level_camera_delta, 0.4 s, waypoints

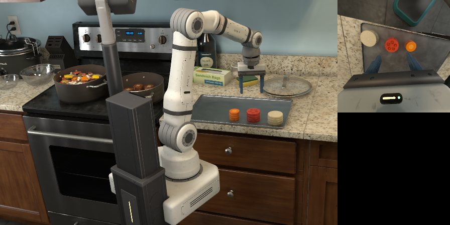R 275 785 1804, -2 100 0, -100 -2 9, 72. Base. Camera 923, -4 43 90, 100 10 0

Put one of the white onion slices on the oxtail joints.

R580535451500500499500 B500500500
